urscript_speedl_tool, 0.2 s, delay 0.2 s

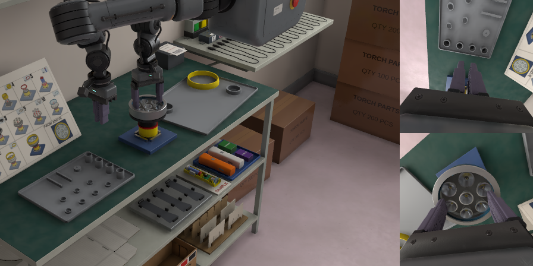R -141 967 1766, 1 100 -1, -83 0 -56, 82. L -270 926 1569, -1 100 0, -81 -1 58, 12. Base. Camera 1125, 2 53 85, 100 -4 0

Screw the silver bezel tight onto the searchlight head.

speedl(in_tool([0.002, 0.003, -0.001, 0.00, -0.01, -0.02]), a=5) # right
rq_move(9) # right
speedl(in_tool([0.000, 0.000, 0.000, 0.00, 0.00, 0.00]), a=5) # left
rq_move(223) # left
set_base([0.000, 0.000, 0.00])
